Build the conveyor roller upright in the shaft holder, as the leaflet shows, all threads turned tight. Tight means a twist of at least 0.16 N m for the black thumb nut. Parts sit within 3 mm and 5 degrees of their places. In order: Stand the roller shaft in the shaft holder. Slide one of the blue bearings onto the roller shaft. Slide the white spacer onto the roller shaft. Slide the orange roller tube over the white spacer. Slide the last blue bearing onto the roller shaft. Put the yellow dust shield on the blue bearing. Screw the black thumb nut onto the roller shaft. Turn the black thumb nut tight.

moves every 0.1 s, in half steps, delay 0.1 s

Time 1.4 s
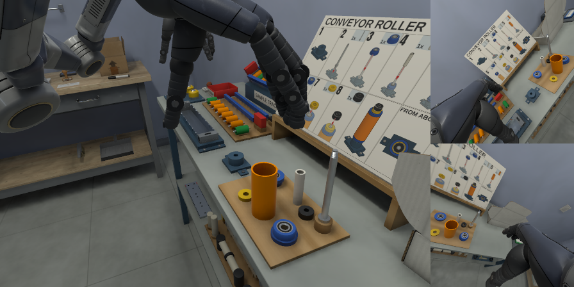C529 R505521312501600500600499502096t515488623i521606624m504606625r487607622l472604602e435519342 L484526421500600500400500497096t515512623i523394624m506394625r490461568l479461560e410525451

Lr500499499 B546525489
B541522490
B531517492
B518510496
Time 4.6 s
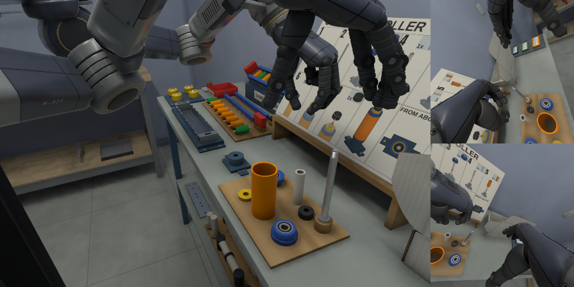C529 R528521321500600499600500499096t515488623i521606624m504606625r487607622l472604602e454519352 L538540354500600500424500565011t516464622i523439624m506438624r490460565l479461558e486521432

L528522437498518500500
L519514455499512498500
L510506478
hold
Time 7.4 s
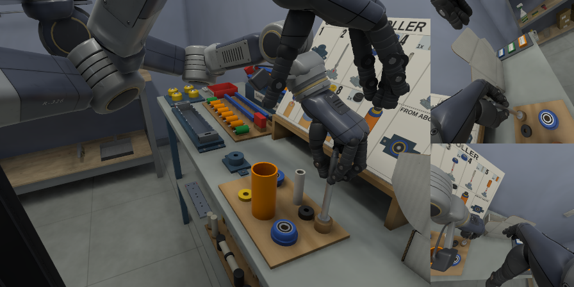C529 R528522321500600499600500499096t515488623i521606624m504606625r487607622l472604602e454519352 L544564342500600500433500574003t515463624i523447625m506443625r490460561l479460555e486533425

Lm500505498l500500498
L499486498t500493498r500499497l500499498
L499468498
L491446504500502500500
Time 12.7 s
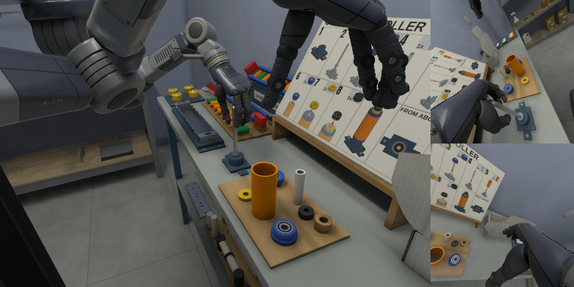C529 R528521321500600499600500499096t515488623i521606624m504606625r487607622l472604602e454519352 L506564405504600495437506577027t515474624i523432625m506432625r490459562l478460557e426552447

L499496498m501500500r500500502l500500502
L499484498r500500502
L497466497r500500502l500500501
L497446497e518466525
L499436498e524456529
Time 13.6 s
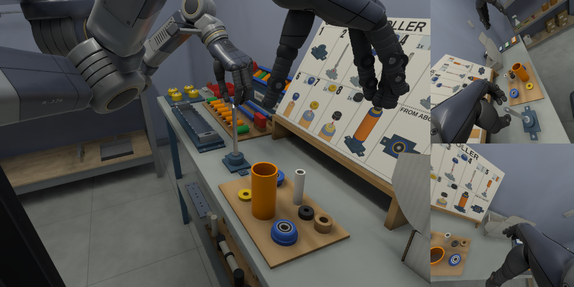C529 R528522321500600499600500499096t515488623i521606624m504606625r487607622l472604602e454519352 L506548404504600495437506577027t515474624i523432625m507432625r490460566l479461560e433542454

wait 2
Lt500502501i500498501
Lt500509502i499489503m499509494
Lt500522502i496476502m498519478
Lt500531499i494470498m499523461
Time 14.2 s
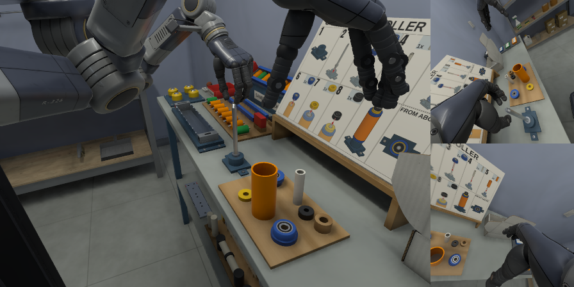C529 R528521321500600499600500499096t515488623i521606624m504606625r487607622l472604602e454519352 L506548405504600495437506577034t515480626i523424627m506438621r490460566l479461560e433542454

Lt500528497i494476496m501513460
Li495487497m501504474
hold
hold
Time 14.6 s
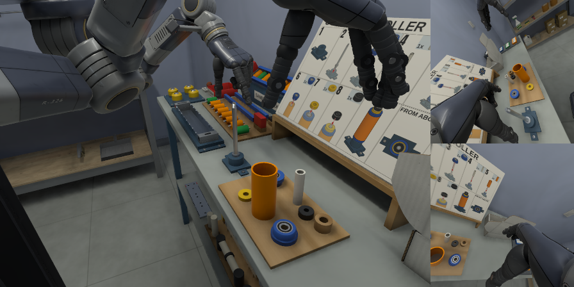C529 R528521321500600499600500499096t515488623i521606624m504606625r487607622l472604602e454519352 L506548405504600495437506577070t515511623i516395624m506456576r490460566l479461560e433542454

Lm500500499
hold
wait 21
L503488480500502500500t500492501i500504501
L510478459500508502500t500484501i500512501
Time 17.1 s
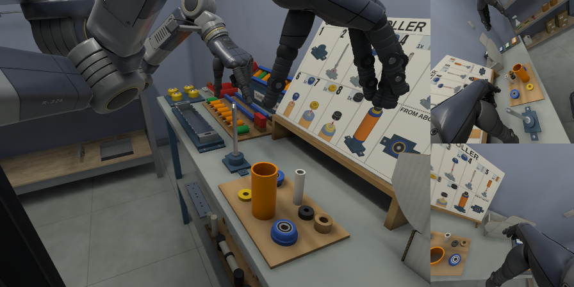C529 R528521321500600499600500499096t515488623i521606624m504606625r487607622l472604602e454519352 L507547403504600495438506578068t515510624i515398625m506456575r490460566l479461560e434542454

L523478433496516507500t500485501i500511500
L534484412495522511500t500488500i500508499e594468494
L542498403495526513500t500494500i500509499e601470482
L543510401492528515500t500493500i500505500e599480467
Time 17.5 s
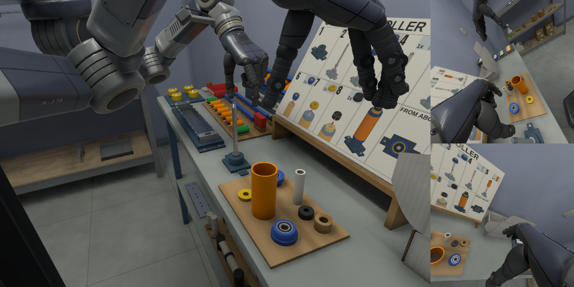C529 R528522321500600499600500499096t515488623i521606624m504606625r487607622l472604602e454519352 L514544386495600492450504587044t515493624i515412625m506456575r490460566l479461560e453535452

L542520403494528515500i500505500
L543526408495528513500t501488500i501511500m500500498r500500499l500500499
L545534410495528513500t500499500i500502500m500500499r500499500
L545542410496528516500
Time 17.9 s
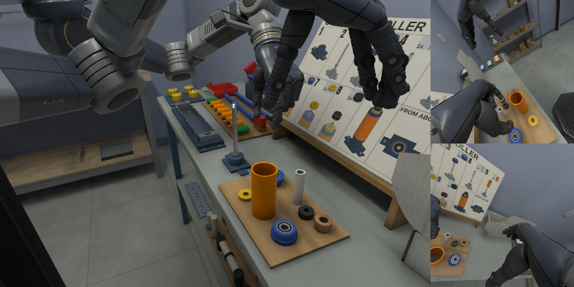C529 R528521321500600499600500499096t515488623i521606624m504606625r487607622l472604602e454519352 L523550365481598491470503595030t515484624i516422625m506456573r490460566l479461559e474533440

L544548414498528516500m500500501e578490418
L539554417498528516500l500500501e569488412
L528564420499524520500
L514574425501520523500
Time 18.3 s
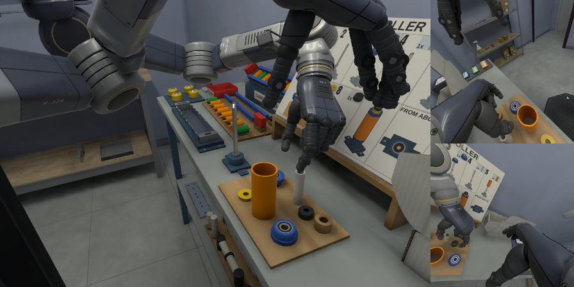C529 R528522321500600499600500499096t515488623i521606624m504606625r487607622l472604602e454519352 L532565345462592496492501600036t515488624i515418625m506456574r490459566l479461560e490531420

L492582442501518519500r500501500
L472584462502516515500
L467570482502512509500
L471548493500508502500e496518493
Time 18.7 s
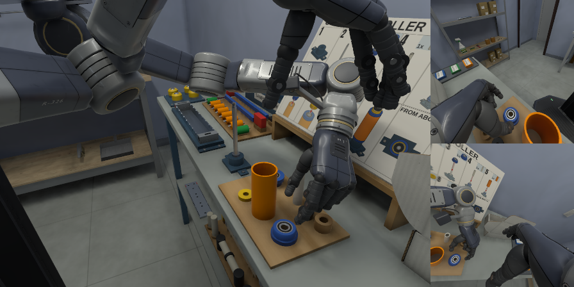C529 R528522321500600499600500499096t515488623i521606624m504606625r487607622l472604602e454519352 L527581338453588502504500600037t515489624i515418625m506456574r490460566l478461560e492537407

L482522498
hold
hold
hold
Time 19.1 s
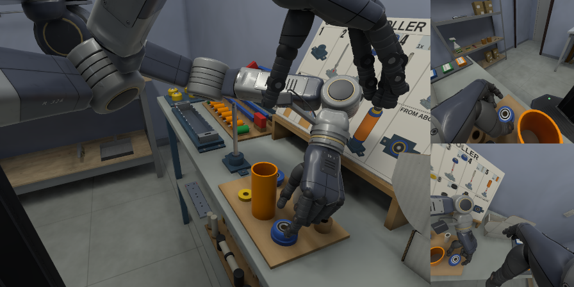C529 R528521321500600499600500499096t515488623i521606624m504606625r487607622l472604602e454519352 L525583338453588502505500600037t515489624i515418625m506456574r490460566l478461560e491538407

L500516498
L502532499t500496500i500504500
L500536498t500495500i500505500
L499528498i500505500
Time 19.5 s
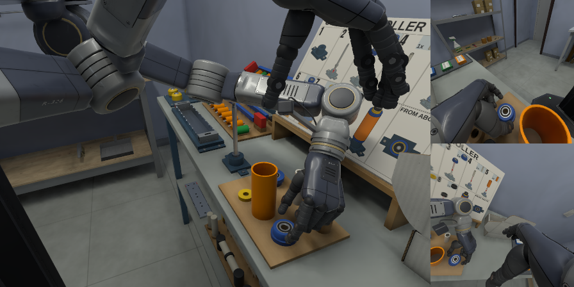C529 R528521321500600499600500499096t515488623i521606624m504606625r487607622l472604602e454519352 L526589338453588502504500600032t515486624i515421625m506456574r490460566l478461560e491540406

L498514500t500496500i500505500
Lt500496500i500505500
Lt500496500i500505500
Lt500496500i500505500
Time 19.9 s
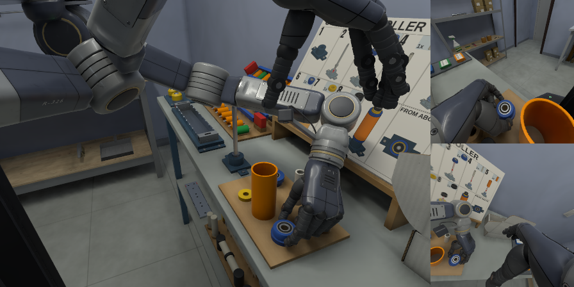C529 R528521321500600499600500499096t515488623i521606624m504606625r487607622l472604602e454519352 L526591338453588502504500600025t515481625i515426625m506456574r490460566l478461560e491540405

Lt500499500i500501500
Lt500493499i500507499m500500499r500499499l500500499
L499496498t501486497i501513497m500500497r500500497l501500497
L500478500t501483496i502517496
L502456500502498500500m500500497r500500497l501499497
L507428504502496500500t501483497i502518496m500500497r500500497l501500497
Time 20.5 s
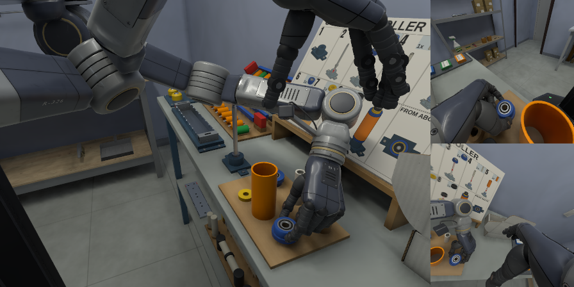C529 R528522321500600499600500499096t515488623i521606624m504606625r487607622l472604602e454519352 L527586338453588502504500600022t515479624i515428625m506456571r490460563l479461557e491539406

L513408507500496500500m500500497r500500497l501500498e516460512
L517400515500496500500m500500497r500500497l500500498e517452513
L517402525500496500500e515452514
L508412541500494500500t501482496m500500497r500499497l500500498e503464530
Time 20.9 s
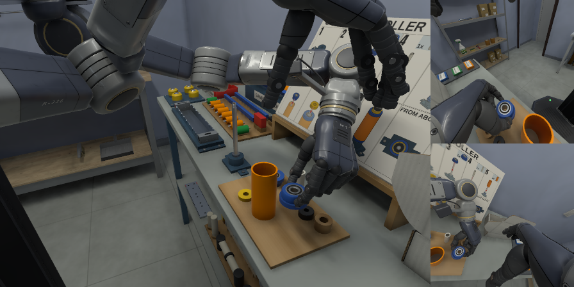C529 R528521321500600499600500499096t515488623i521606624m504606625r487607622l472604602e454519352 L531565341453588500500500600023t515480624i515428625m506456567r491460560l479461554e494530410

L495424561500490500500e492476549
L481438578500488502500m500500497l500499498e475490568
L472448588500486502500t502482496r499499499e463498575
L467458591500484500500e455504575
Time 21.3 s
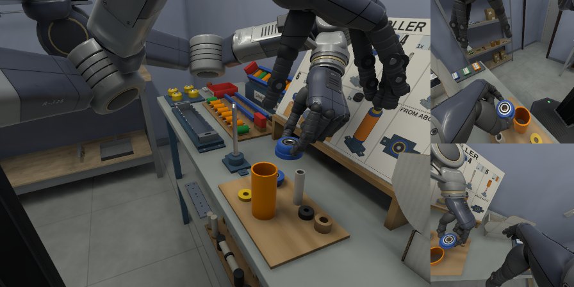C529 R528521321500600499600500499096t515488623i521606624m504606625r487607622l472604602e454519352 L528551358453588496491500600022t515480624i515428625m506456564r490459557l479460552e489527424

L463464590500482500500m500499499r499499499l500499499e449506572
L461468589500482502500e444508567
L463470590500482502500e444504560
L463472592502482500500r500498499l500499500e440498557
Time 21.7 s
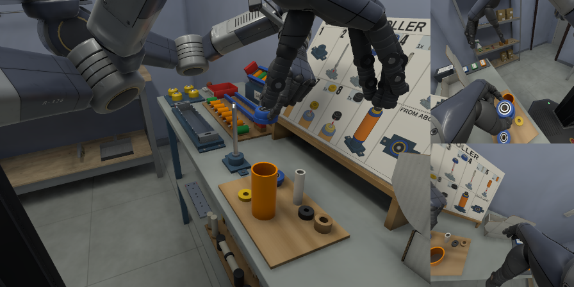C529 R528522321500600499600500499096t515488623i521606624m504606625r487607622l472604602e454519352 L520544378454588489477501597023t515480624i515428625m506455563r490458556l478459551e476528440

L463476592502482500500e433482562
L459488591500484500500e428486556
L457504584500486500500e423486551
L462514563500490502500e438490536
